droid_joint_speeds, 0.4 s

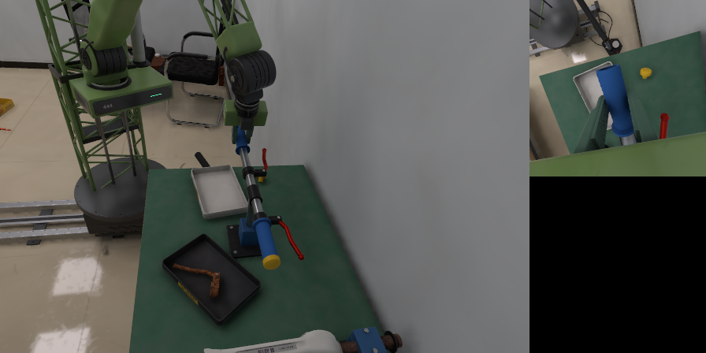R joints -4 37 101 10 54 29, 799 87 169, -21 13 -97, 52 85 0, 30. Torso joints 589. Camera 1390 -451 694, -52 58 -63, 68 73 12

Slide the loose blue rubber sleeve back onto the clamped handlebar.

[-0.07, -0.07, 0.18, -0.30, -0.50, 0.28, 1.00, 0.000]
